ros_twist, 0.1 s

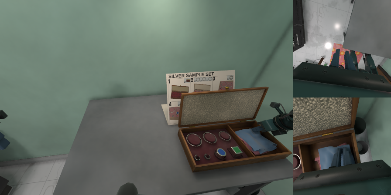R 438 -640 47, 43 0 -90, 2 -100 1, 8. L 339 349 282, -1 0 -100, 1 -100 0, 16. Base. Head -8 37. Camera 116 -12 567, 79 -11 -61, -13 -99 0

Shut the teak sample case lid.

right_twist: {linear: {x: -0.016, y: 0.005, z: 0.110}, angular: {x: 0.00, y: 0.00, z: 0.00}}
right_gripper: {position: 0.009}
left_twist: {linear: {x: 0.000, y: 0.000, z: 0.000}, angular: {x: 0.00, y: 0.00, z: 0.00}}
left_gripper: {position: 0.016}
cmd_vel: {linear: {x: 0.000, y: 0.000}, angular: {z: 0.00}}
head: {pan: 0.00, tilt: 0.00}
